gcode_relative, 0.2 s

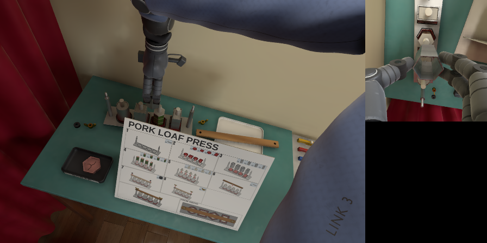R 772 -93 1026, 0 1 -100, -100 -7 0, 42, tips 0 -33 176, 15 31 178, -15 32 178. Base. Camera 284 -190 1608, 56 -2 -83, 16 -98 13

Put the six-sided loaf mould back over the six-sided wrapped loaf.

G91 G1 X4.7 Y-17.4 Z-0.6 A0.0 B0.0 C0.0 S27.0
